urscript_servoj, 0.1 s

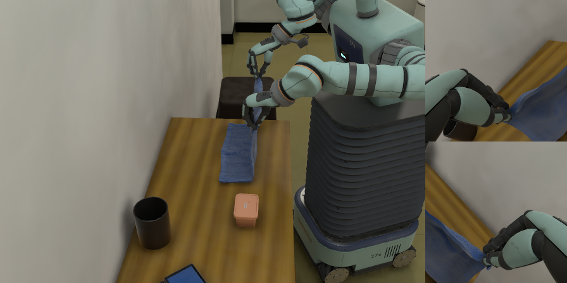R joints 142 27 -91 97 -130 102 -97, 492 106 198, 16 7 -99, 97 -22 14, 0, tips 11 31 106, 19 41 105, 3 42 106. L joints 120 98 -95 98 135 -56 8, 580 329 194, 8 -16 -98, -87 47 -14, 0, tips 14 -32 106, 19 -44 106, 4 -38 105. Torso joints 141. Camera 893 1206 838, -18 -78 -60, -96 26 -4
servoj([2.4846, 0.4662, -1.5831, 1.6897, -2.2710, 1.7883, -1.6899]) # right
rq_move(255) # right
set_thumb([0.011, 0.031, 0.106]) # right
set_index([0.019, 0.041, 0.105]) # right
set_middle([0.003, 0.042, 0.106]) # right
servoj([2.0884, 1.7068, -1.6636, 1.7091, 2.3502, -0.9781, 0.1354]) # left
rq_move(255) # left
set_thumb([0.014, -0.032, 0.106]) # left
set_index([0.019, -0.044, 0.106]) # left
set_middle([0.004, -0.038, 0.105]) # left
set_torso([0.141])

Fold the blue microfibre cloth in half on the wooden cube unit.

servoj([2.4715, 0.3944, -1.5874, 1.7643, -2.3006, 1.8119, -1.5566]) # right
set_thumb([0.015, 0.057, 0.095]) # right
set_index([0.015, 0.025, 0.098]) # right
set_middle([0.004, 0.033, 0.101]) # right
servoj([2.0194, 1.8204, -1.6751, 1.8476, 2.3090, -0.8920, 0.0879]) # left
set_thumb([0.016, -0.057, 0.094]) # left
set_index([0.016, -0.026, 0.098]) # left
set_middle([0.004, -0.032, 0.102]) # left
